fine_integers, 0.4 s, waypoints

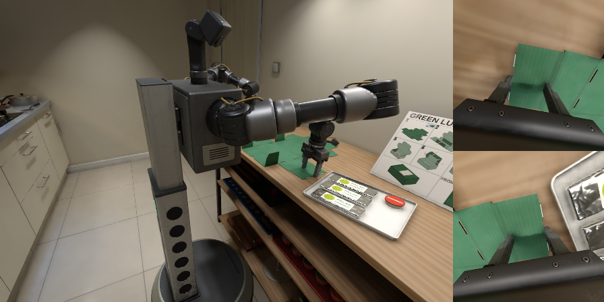R 480 -185 16, 0 10 -99, -3 -99 -10, 63. L 488 311 17, 0 -10 -99, -2 -99 10, 64. Base. Camera -210 -781 499, 39 82 -42, 90 -43 -1
48015,-18515,1624,-30413,403,-51,6299,48766,31140,1673,30368,-276,-42,6362,0,0,0

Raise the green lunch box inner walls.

48051,-17413,5071,-28995,288,-73,6026,48801,30142,5035,28950,-329,-30,6027,4,-2,4
